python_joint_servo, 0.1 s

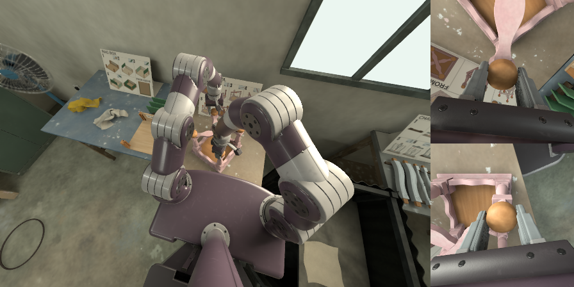R joints -48 19 36 101 0 24 -29, 291 67 1003, 0 0 -100, -98 21 0, 45. L joints -3 50 7 82 0 41 21, 539 168 1003, 0 0 -100, -31 95 0, 44. Torso joints 826. Base. Camera 2 17 1681, 44 12 -89, 26 -97 0
right.servo_j([-0.840, 0.340, 0.624, 1.762, -0.006, 0.416, -0.515])
right.gripper.move(0.045)
left.servo_j([-0.045, 0.870, 0.130, 1.423, -0.005, 0.716, 0.370])
left.gripper.move(0.044)
torso.move(0.826)
base.move(0.000, 0.000, 0.000)

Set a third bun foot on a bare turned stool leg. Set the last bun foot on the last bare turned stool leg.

right.servo_j([-0.838, 0.342, 0.627, 1.761, -0.005, 0.413, -0.035])
right.gripper.move(0.035)
left.servo_j([-0.045, 0.870, 0.138, 1.417, -0.002, 0.713, -0.123])
left.gripper.move(0.034)
